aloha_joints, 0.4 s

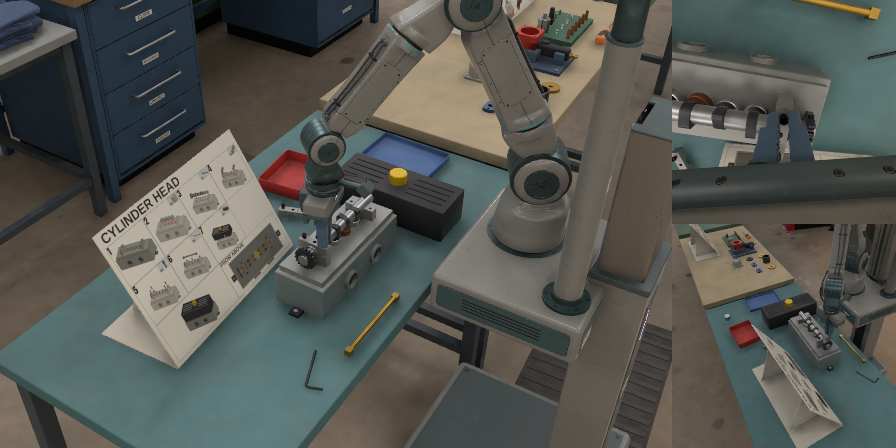R joints -27 21 17 120 -9 40 35, 386 285 161, 0 0 -100, -26 97 0, 9. Torso joints 554. Camera -289 1296 1144, 43 -66 -61, -84 -54 0
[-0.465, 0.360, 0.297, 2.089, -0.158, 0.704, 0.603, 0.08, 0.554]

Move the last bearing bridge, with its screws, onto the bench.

[-0.436, 0.366, 0.335, 2.090, -0.183, 0.702, 0.457, 0.20, 0.554]
